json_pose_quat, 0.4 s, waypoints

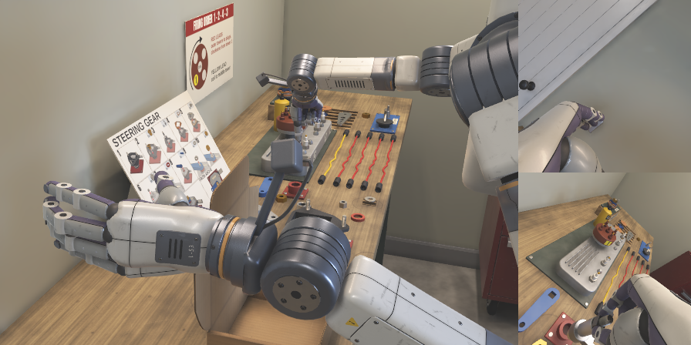R 663 -489 178, 0 -1 -100, 34 -94 1, 2, tips 15 35 124, 16 58 125, 7 45 62, -10 42 56, -22 42 51. L 401 466 458, 91 -40 3, -40 -91 -9, 96, tips 15 12 123, 21 -106 124, 4 -106 125, -13 -107 122, -28 -104 102. Base. Camera -19 886 725, 46 -79 -39, -86 -51 2
{"right": {"position": [0.663, -0.489, 0.178], "rotation": [0.003, 0.985, 0.173, -0.001], "gripper": 0.002, "thumb": [0.015, 0.035, 0.124], "index": [0.016, 0.058, 0.125], "middle": [0.007, 0.045, 0.062], "ring": [-0.010, 0.042, 0.056], "little": [-0.022, 0.042, 0.051]}, "left": {"position": [0.401, 0.466, 0.458], "rotation": [0.116, 0.675, -0.174, 0.707], "gripper": 0.096, "thumb": [0.015, 0.012, 0.123], "index": [0.021, -0.106, 0.124], "middle": [0.004, -0.106, 0.125], "ring": [-0.013, -0.107, 0.122], "little": [-0.028, -0.104, 0.102]}, "base": [0.000, 0.000, 0.000]}

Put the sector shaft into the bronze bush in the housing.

{"right": {"position": [0.636, -0.451, 0.204], "rotation": [0.002, 0.924, 0.381, 0.000], "gripper": 0.000, "thumb": [0.018, 0.061, 0.112], "index": [0.021, 0.034, 0.114], "ring": [-0.011, 0.042, 0.056], "little": [-0.021, 0.041, 0.052]}, "left": {"position": [0.400, 0.467, 0.458]}}
